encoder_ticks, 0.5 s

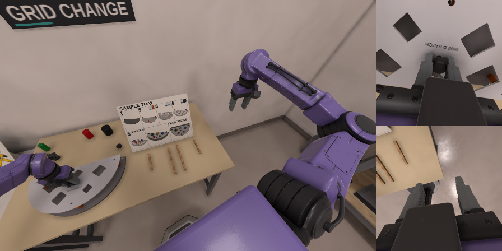R joints 147 87 48 104 -36 -131 78, 426 -474 330, 0 0 -100, -24 -97 0, 58. L joints 105 49 45 81 89 69 -3, 555 362 93, 0 0 -100, 13 99 0, 25. Torso joints 840. Base. Camera 120 -36 733, 58 -31 -75, -47 -88 0
3723,3043,2593,3226,1633,555,2931,58,3241,2600,2555,2965,3056,2830,2012,25,840,0,0,2048

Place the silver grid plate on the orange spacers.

3724,3046,2593,3227,1633,553,2932,58,3217,2595,2558,2959,3057,2807,2023,15,840,0,0,2048
